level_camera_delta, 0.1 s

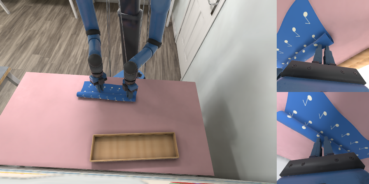R -228 793 480, -3 96 -28, 74 21 64, 12. L -28 794 432, -3 96 -28, 60 -20 -78, 11. Camera 1624, 3 86 51, 100 -4 0

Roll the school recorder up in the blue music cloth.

R499493484500500500500 L501506510500500500501
